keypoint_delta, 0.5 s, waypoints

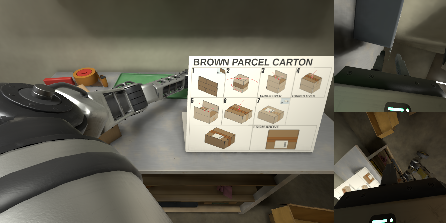R 495 183 -109, 8 97 25, -30 26 -92, 0. L 273 371 619, 94 12 32, 12 -99 3, 30. Base. Head 48 44. Camera 1268, 0 69 72, 100 0 0

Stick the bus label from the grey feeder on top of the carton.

R500500500 L500501501497529499504470501 B500500500
